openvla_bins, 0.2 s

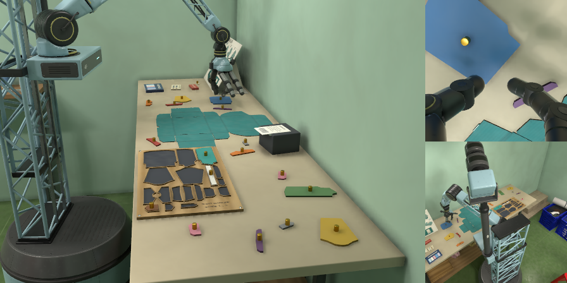R 37 -250 2117, 0 94 35, 66 27 -71, 29, tips 0 -27 176, 30 124 157, 0 25 178, -30 125 157. Base. Camera 582, 0 -93 -36

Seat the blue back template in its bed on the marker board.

131 121 157 127 118 124 50 128 128 128 128 128 128 128 128 128 128 128 128 128 128 128
